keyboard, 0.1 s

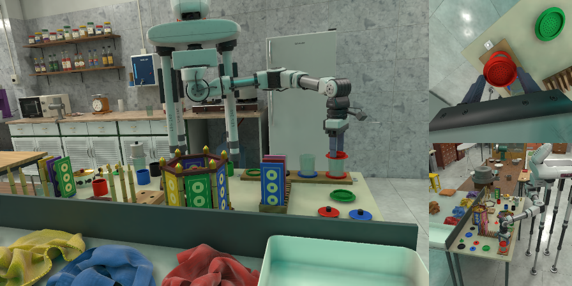R 418 306 1006, 0 100 0, -64 0 -77, 69. Base. Camera 416, -2 24 97, 100 8 0

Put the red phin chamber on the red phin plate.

> a3 r8 z5
